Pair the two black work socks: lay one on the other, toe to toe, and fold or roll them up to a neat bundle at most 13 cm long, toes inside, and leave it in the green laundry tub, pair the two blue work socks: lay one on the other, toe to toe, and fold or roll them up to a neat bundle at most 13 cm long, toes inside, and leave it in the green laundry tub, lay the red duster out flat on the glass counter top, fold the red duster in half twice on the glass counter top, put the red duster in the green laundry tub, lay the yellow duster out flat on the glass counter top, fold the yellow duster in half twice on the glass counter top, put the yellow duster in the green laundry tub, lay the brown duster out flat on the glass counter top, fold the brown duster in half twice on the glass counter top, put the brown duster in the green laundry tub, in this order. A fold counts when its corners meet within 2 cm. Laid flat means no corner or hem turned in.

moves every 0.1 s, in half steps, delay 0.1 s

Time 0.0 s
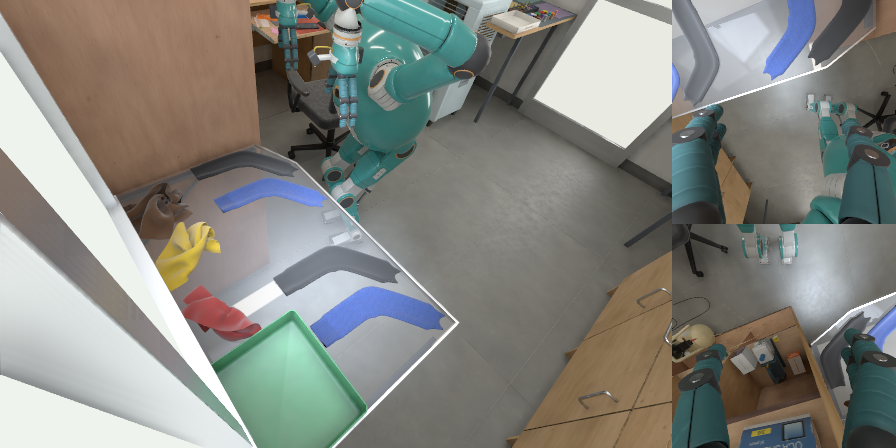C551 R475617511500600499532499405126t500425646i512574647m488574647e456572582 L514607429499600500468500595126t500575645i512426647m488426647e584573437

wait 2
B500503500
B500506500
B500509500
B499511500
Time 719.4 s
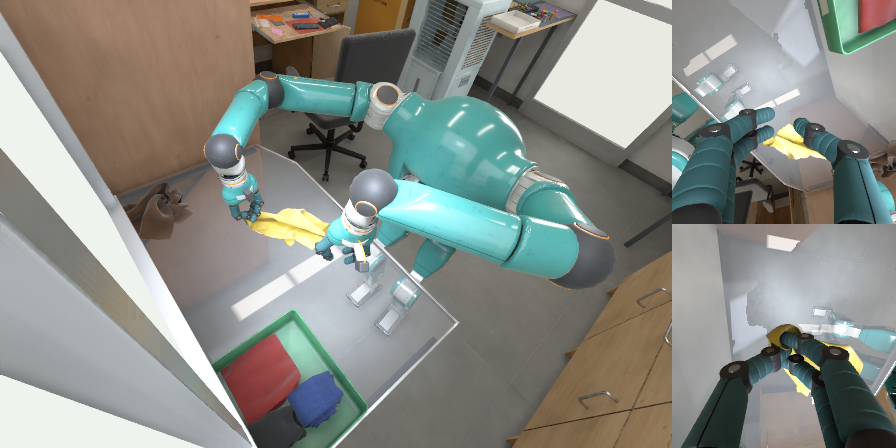C551 R462670389515599509566484573000t500500643i512504646m488494644e468619456 L517642343491599514401492488021t500519645i512482646m488482646e594586312

L492508520494536503500
L492506523494534503500e480498514
L490506521494536503500
L490506521494536503500
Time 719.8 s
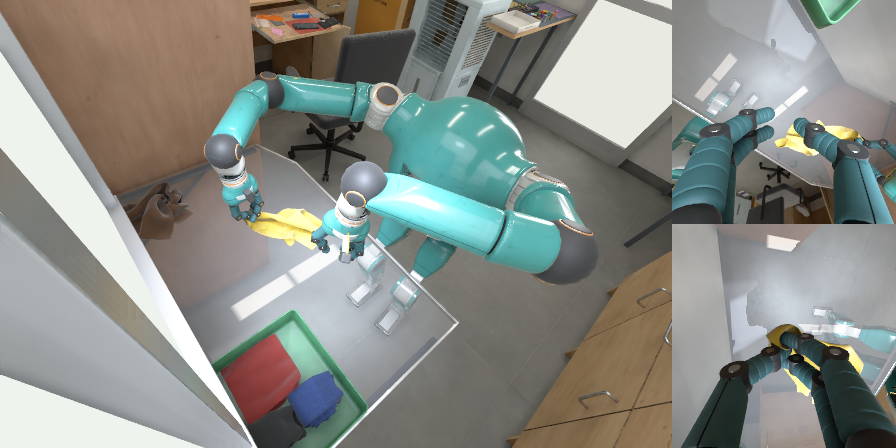C551 R462670389515599509566484573000t500500643i512504646m488494644e468619456 L516643347492599512401491512021t500519645i512482646m488482646e591586314

L492508520494536503500
L492510520494534503500
L492508523494534503500
L492508523494536503500
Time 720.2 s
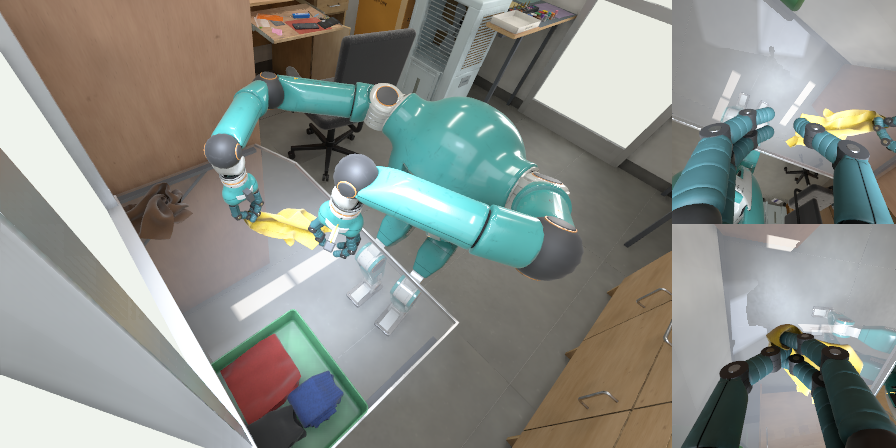C551 R462670389515599509566484573000t500500643i512504646m488494644e468619456 L514645351493599510408490538021t500519645i512482646m488482646e587587316

L492510520494536503500
L493512518496536501500
L496512518497536500500
L494512520499536501500
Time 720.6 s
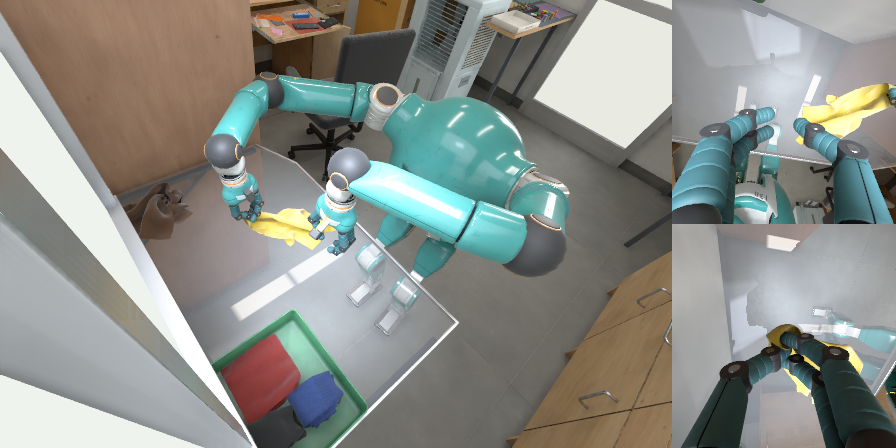C551 R462670389515599509566484573000t500500643i512504646m488494644e468619456 L512647356495600508424491564021t500519645i512482646m488482646e582590318

L494512520497536503500
L493512518496536501500
L494514520497536500500e486504511
L496514518499534501500
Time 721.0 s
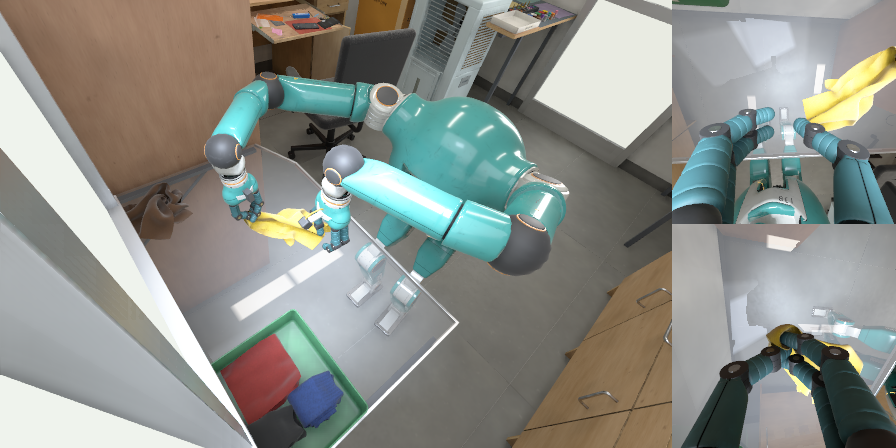C551 R462670389515599509566484573000t500500643i512504646m488494644e468619456 L511650360496600507444492583021t500519645i512482646m488482646e579592320

L496512518499534501500
L494512517497536500500
L493512518496536501500
L494512520497536503500
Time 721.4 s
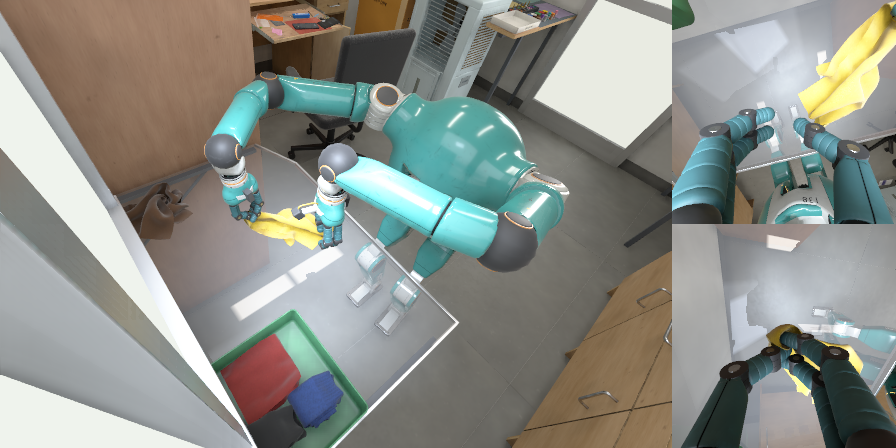C551 R462670389515599509566484573000t500500643i512504646m488494644e468619456 L510652363497600506465494593021t500519645i512482646m488482646e577593322

L494512520499536501500
L494514520497536500500
L493514518497536500500
L494514520497536500500
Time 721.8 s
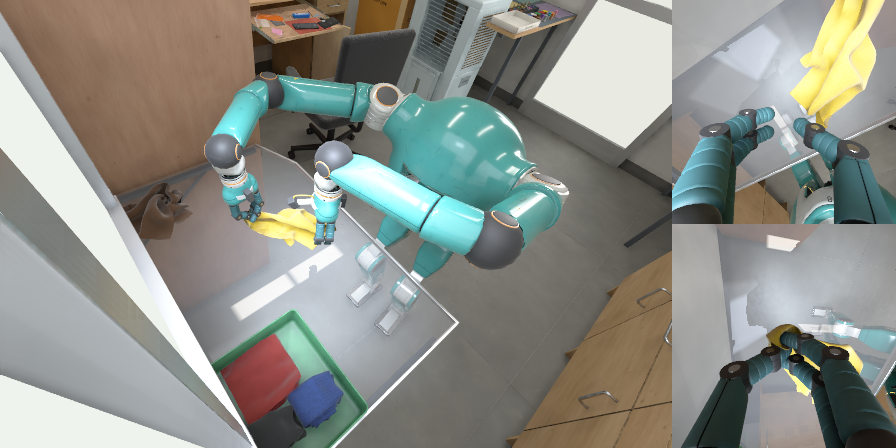C551 R462670389515599509566484573000t500500643i512504646m488494644e468619456 L508656368498600504495496600021t500519645i512482646m488482646e572596325

L496514518497536503500
L494514517497536503500
L493516518497534500500
L493520518499534499500
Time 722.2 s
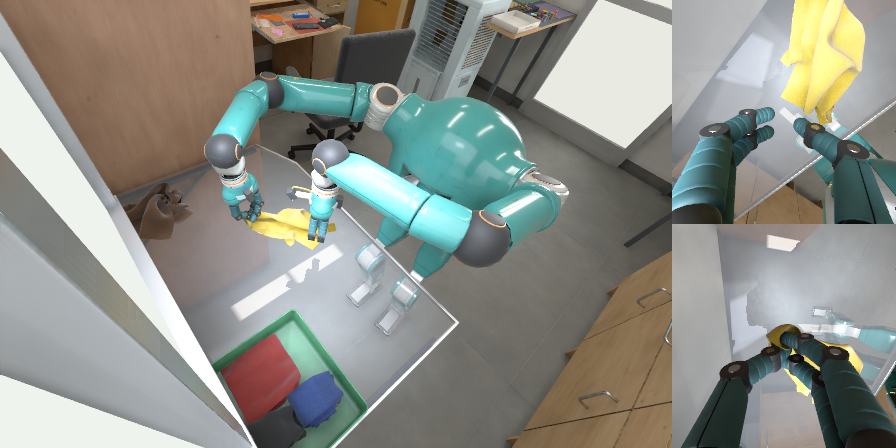C551 R463670389515599509566484573000t500500643i512504646m488494644e468619456 L507658371498600503518498598021t500519645i512482646m488482646e570598326

L492522517499534499500
L492522517497534500500
L492522517497534500500e483508520
L492522517497532500500
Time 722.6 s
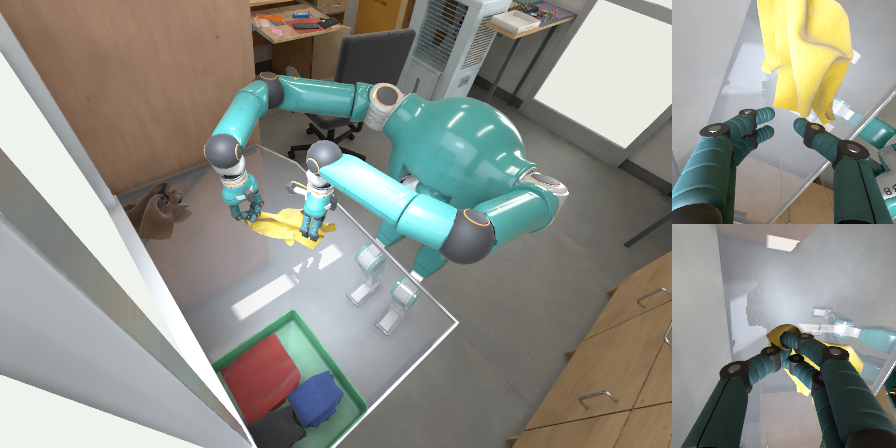C551 R462670389515599509566484573000t500500643i512504646m488494644e468619456 L505664376500600501546499589021t500519645i512482646m488482646e566602331

L494512511499518499500
L499504504499506499500
hold
hold
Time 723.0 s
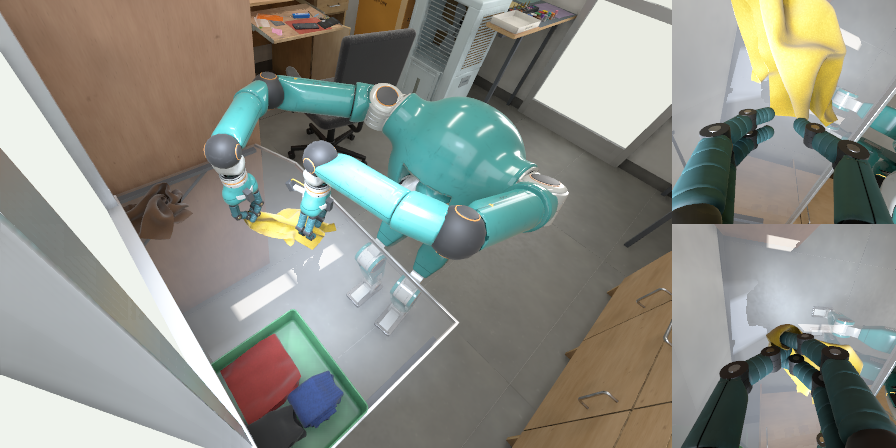C551 R462670389515599509566484573000t500500643i512504646m488494644e468619456 L505665377500600500553500585021t500519645i512482646m488482646e564603332

L497514492500498500500
L491526486500496500500
L490532482500494500500
L490532484
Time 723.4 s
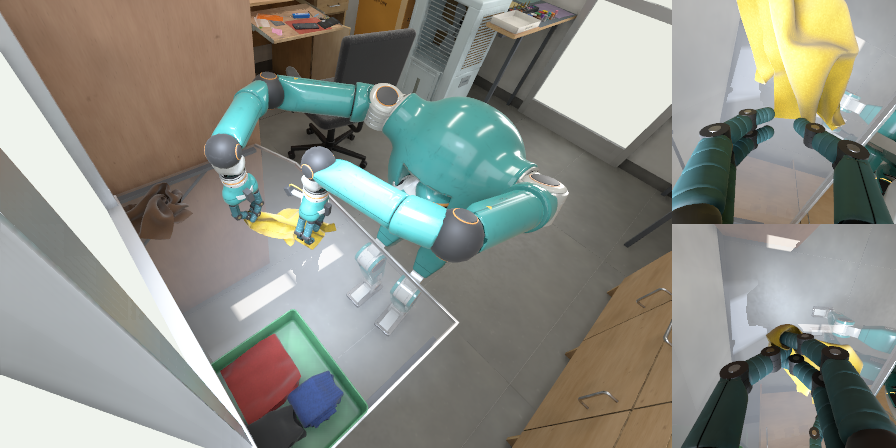C551 R462670389515599509566484573000t500500643i512504646m488494644e468619456 L503669375500600500552500586021t500519645i512482646m488482646e564604332

L494528492501498501500
L497524497
L501522499
L501520501
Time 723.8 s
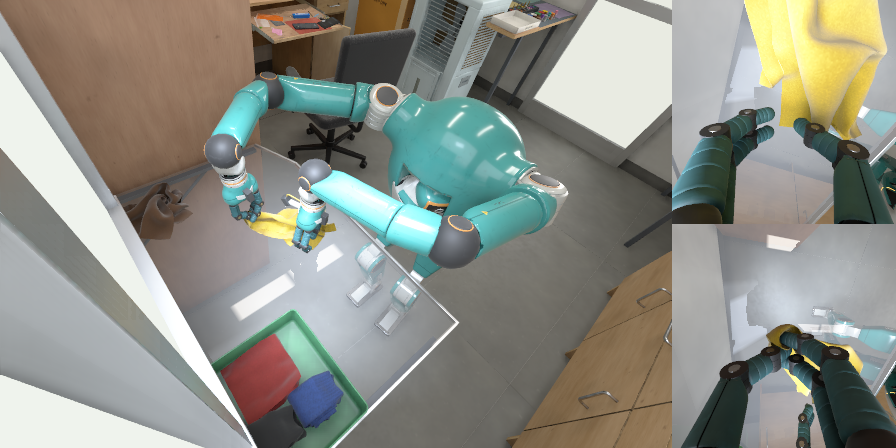C551 R462670389515599509566484573000t500500643i512504646m488494644e468619456 L502675373500600500550500586021t500519645i512482646m488482646e564608331

L504512507
L509504514
L511500517
L510500516
